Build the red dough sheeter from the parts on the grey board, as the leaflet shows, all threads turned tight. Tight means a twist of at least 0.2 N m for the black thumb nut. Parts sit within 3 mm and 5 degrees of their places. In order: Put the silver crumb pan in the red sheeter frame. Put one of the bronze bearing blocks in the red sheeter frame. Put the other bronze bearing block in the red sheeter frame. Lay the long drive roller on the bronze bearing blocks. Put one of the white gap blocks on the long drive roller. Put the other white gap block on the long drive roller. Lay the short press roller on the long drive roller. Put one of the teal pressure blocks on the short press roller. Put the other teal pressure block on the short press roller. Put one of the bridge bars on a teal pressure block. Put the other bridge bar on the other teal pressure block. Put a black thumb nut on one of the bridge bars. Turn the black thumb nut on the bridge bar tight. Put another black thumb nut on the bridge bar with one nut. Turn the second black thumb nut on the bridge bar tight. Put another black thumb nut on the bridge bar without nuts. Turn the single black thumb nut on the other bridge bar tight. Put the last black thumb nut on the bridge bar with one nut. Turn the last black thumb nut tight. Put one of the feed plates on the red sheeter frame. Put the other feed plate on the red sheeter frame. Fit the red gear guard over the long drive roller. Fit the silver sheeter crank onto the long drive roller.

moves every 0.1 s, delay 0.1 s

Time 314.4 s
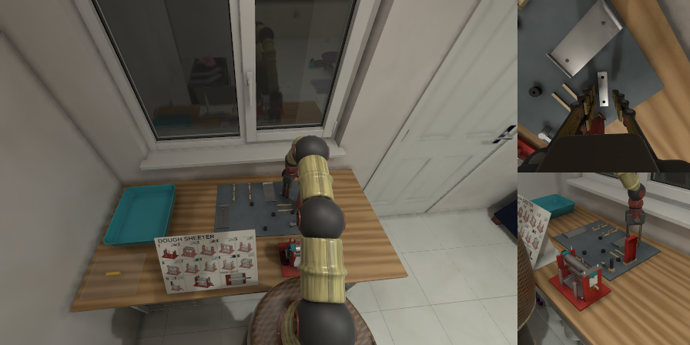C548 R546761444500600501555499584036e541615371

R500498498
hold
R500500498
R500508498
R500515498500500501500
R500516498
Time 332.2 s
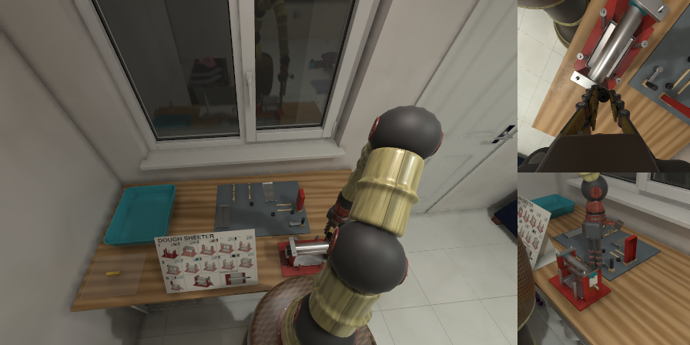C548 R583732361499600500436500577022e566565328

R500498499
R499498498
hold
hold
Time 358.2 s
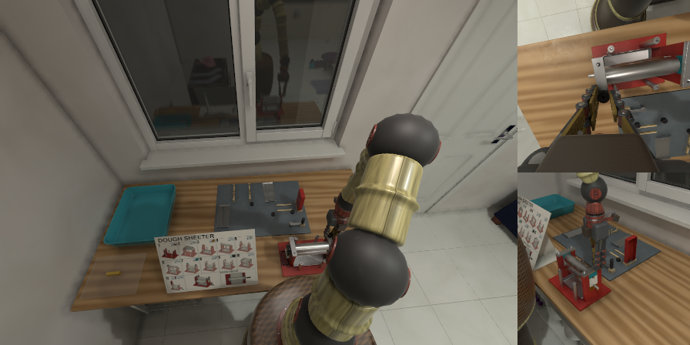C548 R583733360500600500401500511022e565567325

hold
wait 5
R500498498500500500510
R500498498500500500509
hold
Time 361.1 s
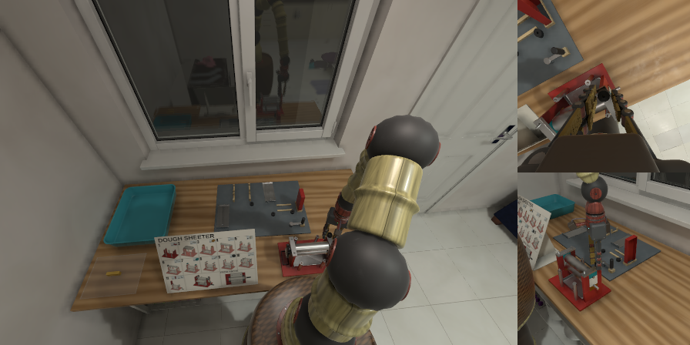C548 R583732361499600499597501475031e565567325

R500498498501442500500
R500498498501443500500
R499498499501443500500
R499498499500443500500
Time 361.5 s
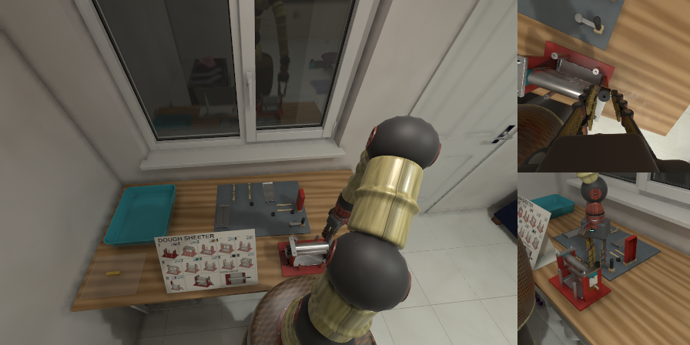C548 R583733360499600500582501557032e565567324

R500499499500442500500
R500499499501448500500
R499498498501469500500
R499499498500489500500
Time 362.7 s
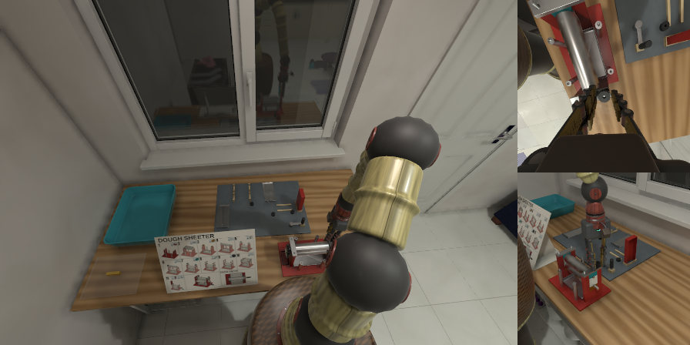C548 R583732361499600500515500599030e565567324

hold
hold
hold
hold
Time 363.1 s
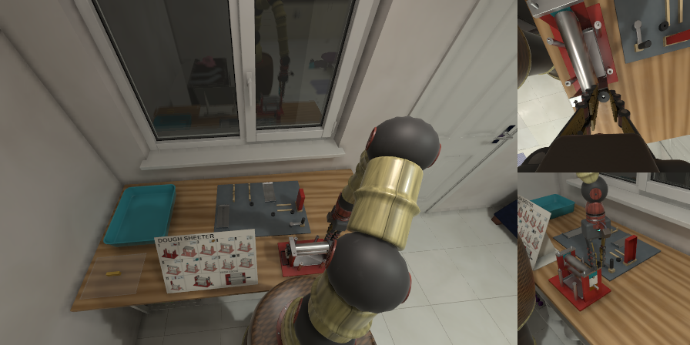C548 R583733361499600500515500599023e564567324

hold
R499498497499509500500
R499498497499529500500
R499498497499546500500
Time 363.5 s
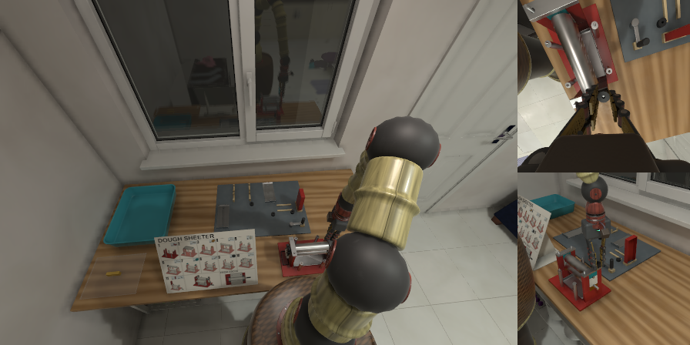C548 R583733361499600500525500597022e564567324

R499498497499553500500
R499498497499554500500
R499498497499555500500
R499498497499555501500
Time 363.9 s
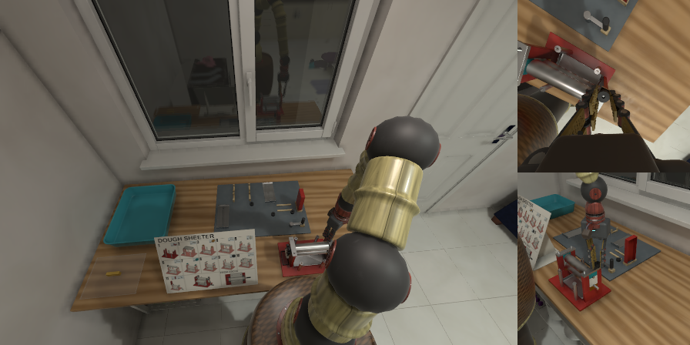C548 R583733360500600500586500552022e564567324

R499498497499554501500
R499498497499554501500
R499498498499554501500
R499498498499555501500
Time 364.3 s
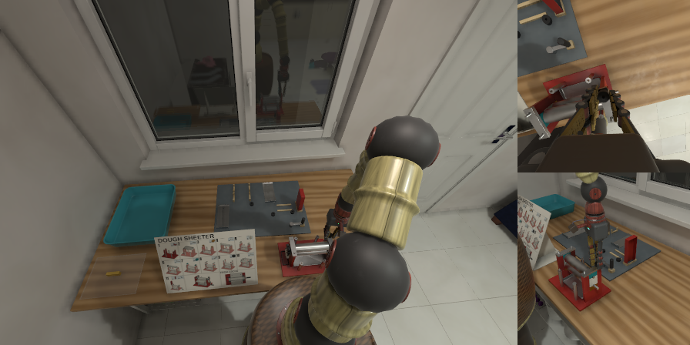C548 R583733360500600500597500474022e564567324

R499498498499555501500
R499498498500554501500
R499498498500554501500
R499498498500555501500
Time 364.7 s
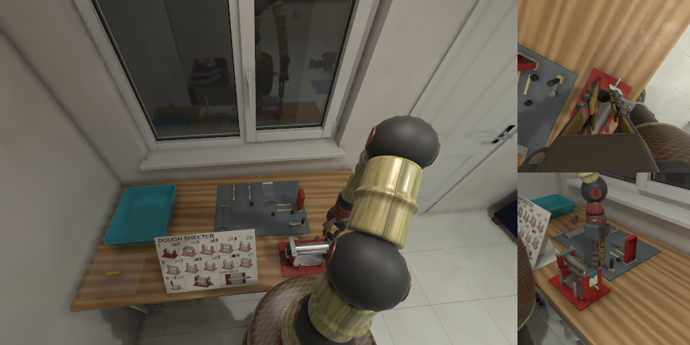C548 R583733360500600500549500413022e564567324

R499498498500555500500
R499498498500554500500
R499498498500554501500
R499498498500555501500
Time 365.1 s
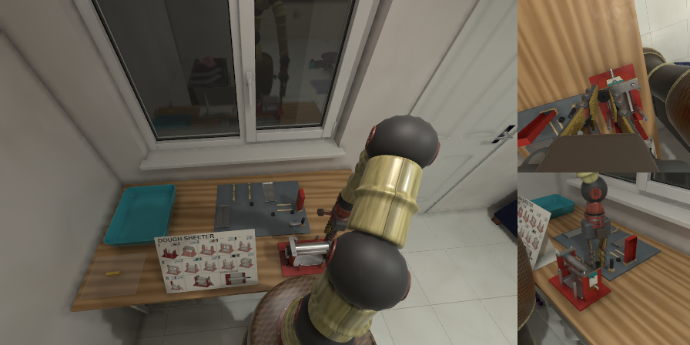C548 R583733360500600500472500404022e564567324

R499498498500555500500
R500499498500552500500
R500499498500546500500
R500498498499538500500
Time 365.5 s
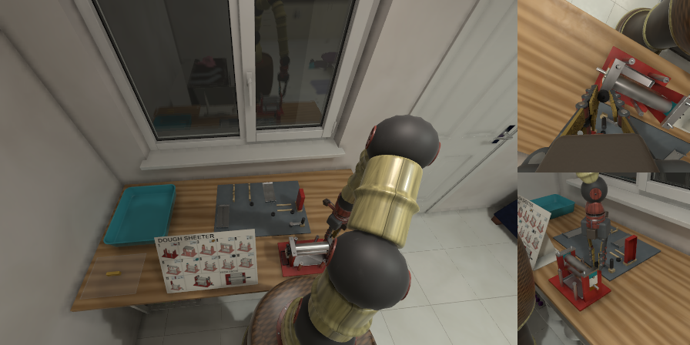C548 R583733361499600500413499451022e565567325

R500498498499529500500
R500498498500519500500
R500498498500510500500
hold
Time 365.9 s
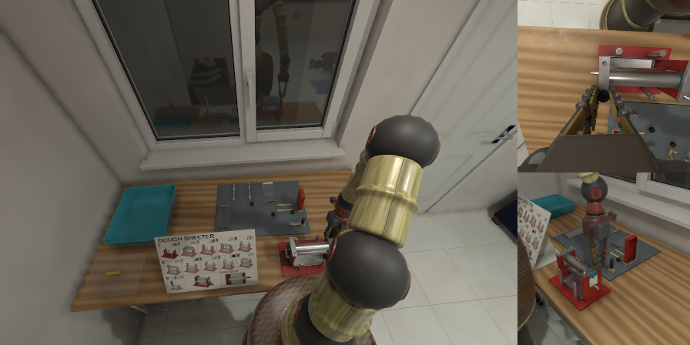C548 R583733360499600500401499485022e565567325

hold
R500498498500501500516
hold
hold
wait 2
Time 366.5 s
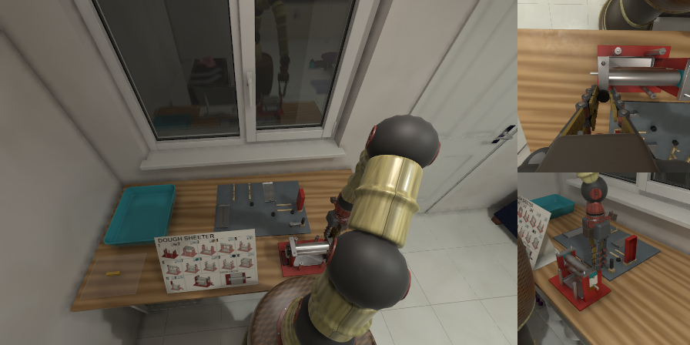C548 R583733360499600500401499486026e565567325

hold
R499499499
hold
R499498499
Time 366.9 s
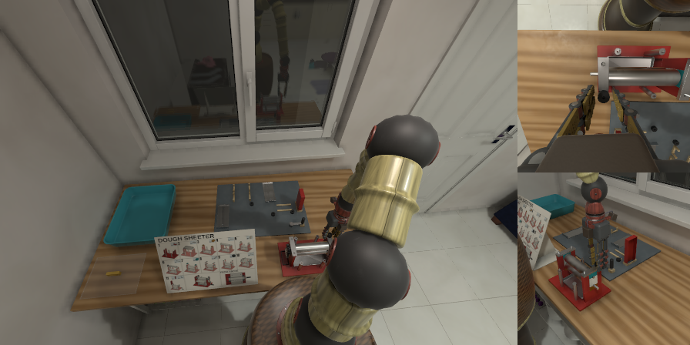C548 R583733361499600500401499487038e565567325

R499488499
R499475500500499500500
R492471505500495500500
R483476512500489500500
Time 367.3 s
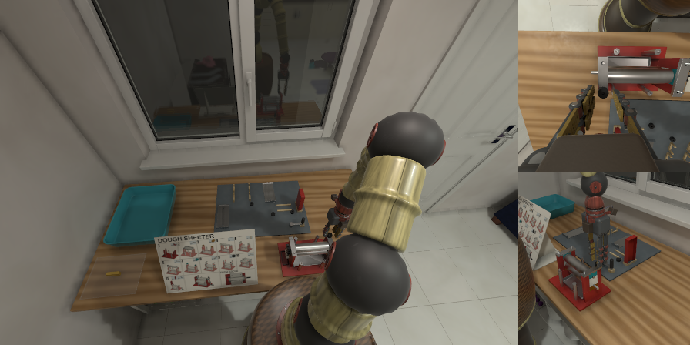C548 R582726361500600500401500485038e563564322

R471488522500480500500
R460498532500472500500
R453505538500468501500
R451508539500467501500
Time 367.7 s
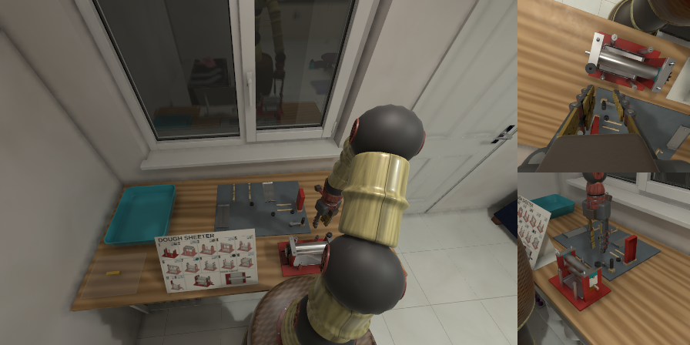C548 R569723373500600499411500454038e555562324

R452513538501467501500
R453518537501467501500
R455524535501468501500
R456529534501469501500
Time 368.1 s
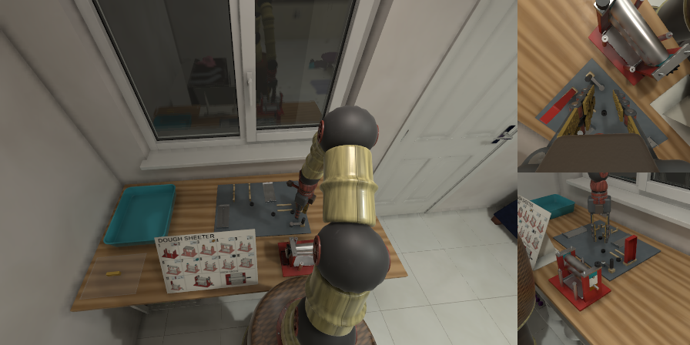C548 R547731391501600499448499414038e542572339

R457533533501471501500
R459534532501472501500
R462534530502473501500
R465532527502475502500
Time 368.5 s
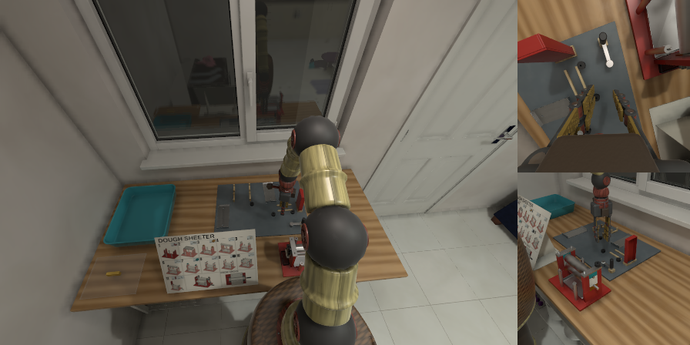C548 R532744404501600498483499401038e534583349

R476530518502483501500
R487527509502491501500
R496519502
R500510500501499501500
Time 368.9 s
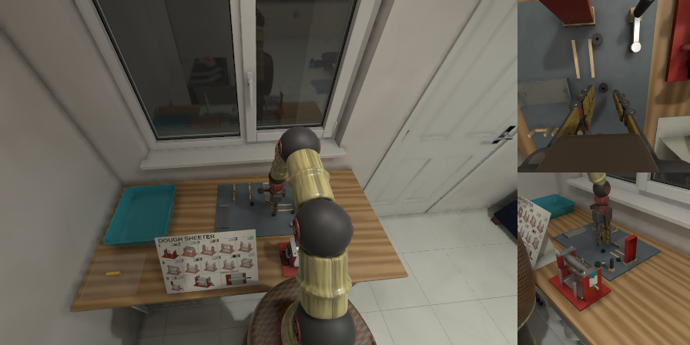C548 R523757410500600499506499400038e528597357

R500504499
hold
hold
R500498499
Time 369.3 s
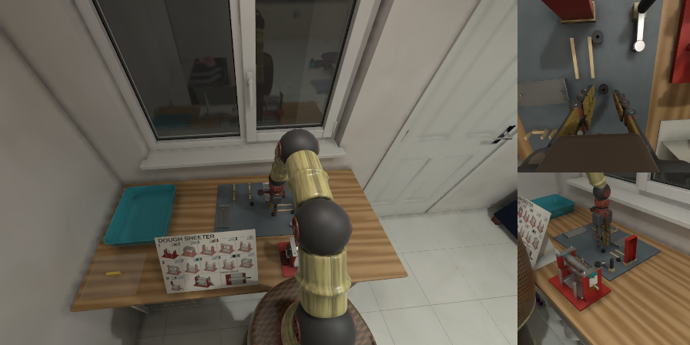C548 R523759411499600500506500400038e527599358

R500499499
R500506499
R500515498500500499500
R500519498
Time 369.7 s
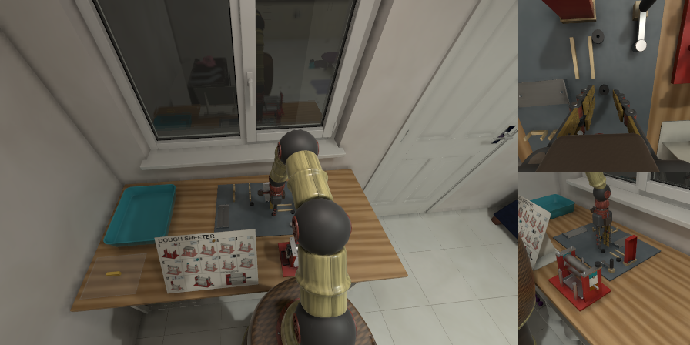C548 R523761411500600500506500400038e527600359

R500517499
R500512499
R500507498
hold
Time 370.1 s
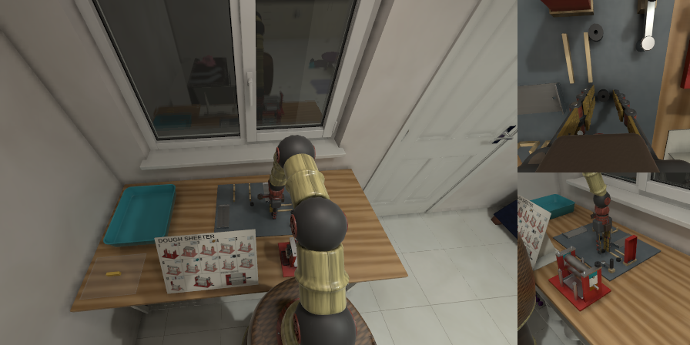C548 R523769411500600500506500400038e527607361

hold
hold
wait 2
R499499499500501500462
hold
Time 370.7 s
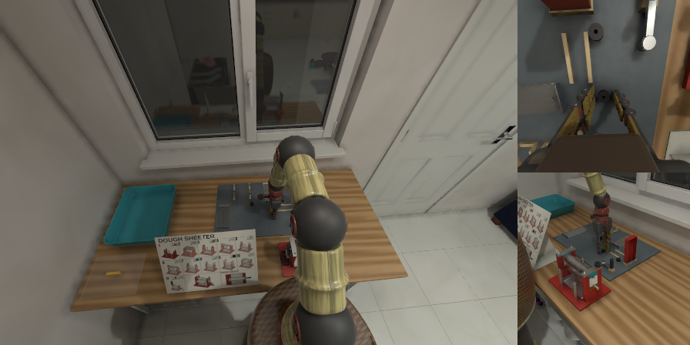C548 R523769411500600500506500400038e527607361

R500498498
hold
hold
hold
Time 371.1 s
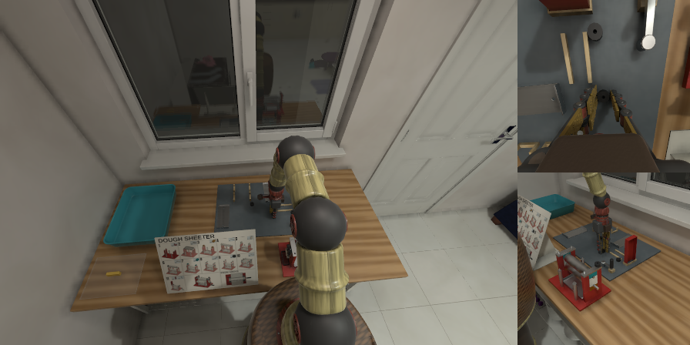C548 R523769411500600500505500400024e527607361

hold
hold
hold
hold
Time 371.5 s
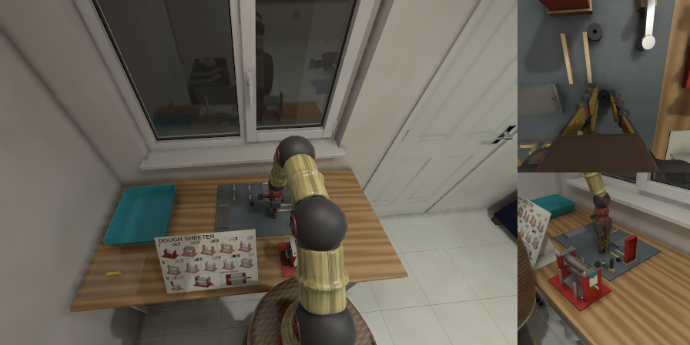C548 R523769411500600500505500400023e527607362

R500493499500499500500
R500481498500498500500
R503471496500495500500
R508468490500487500500
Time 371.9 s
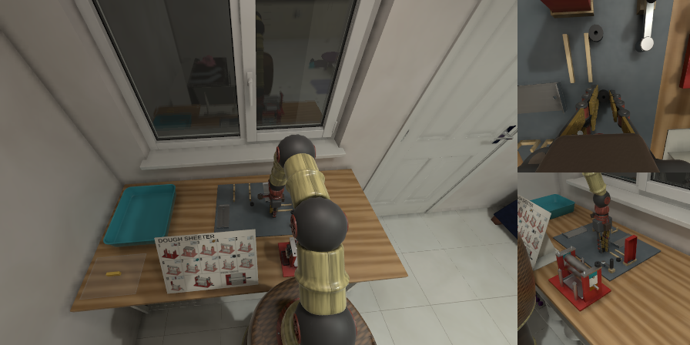C548 R523766410500600500506500400022e527605360

R514471484500477500500
R519473479500468500500
R522475476499463499500
R523475474499461499500
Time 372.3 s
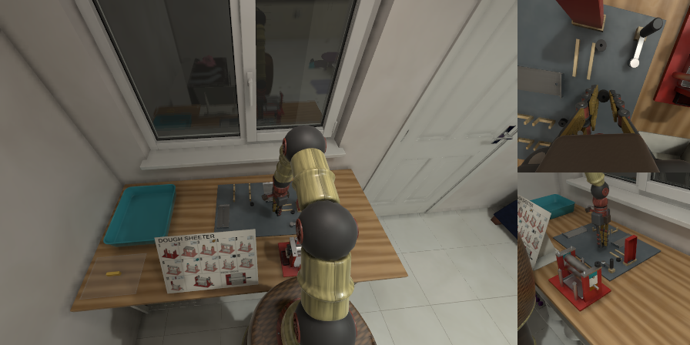C548 R530753404500600501544501410022e532590352

R523475474499460499500
R523474475499460499500
R523474475499460499500
R523475474499461500500
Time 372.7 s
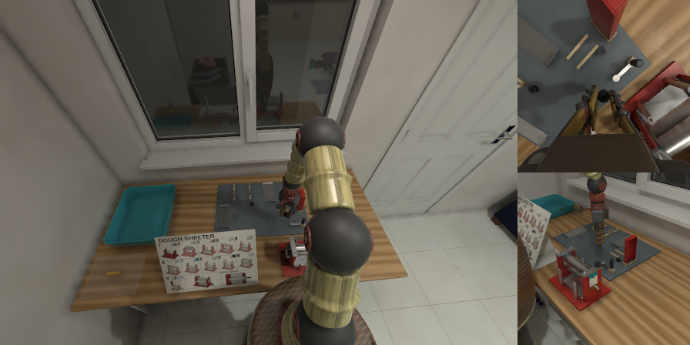C548 R538744394500600501583500444022e537581346

R523476474499461500500
R524478474500460499500
R523480474500460499500
R523482474499460499500
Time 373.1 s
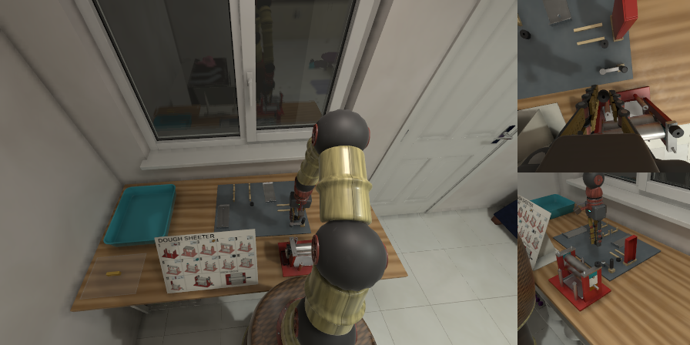C548 R548734384500600501600500499022e543571337

R523483475499460499500
R524486475500460499500
R524488474500461499500
R523490474499461499500
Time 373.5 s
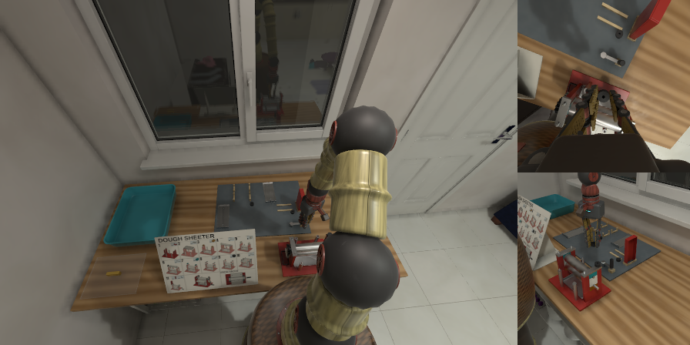C548 R558727373499600501583500556022e548564328

R523491474499460499500
R523492474500460499500
R523493474500460499500
R523493474500460499500
